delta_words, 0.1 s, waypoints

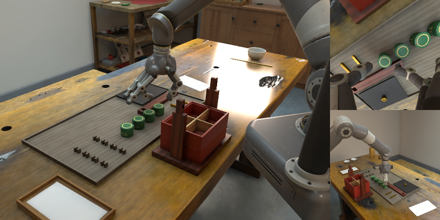R -6 491 1024, -3 100 -1, -93 -3 -36, 53, tips 0 -44 170, 30 125 157, 0 33 160, -30 121 160. Base. Camera 567, 2 47 88, 100 -4 0

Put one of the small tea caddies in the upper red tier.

R down 3 tipaway 0 close 12t500511490i500499501m500495498r500504496 B500500501
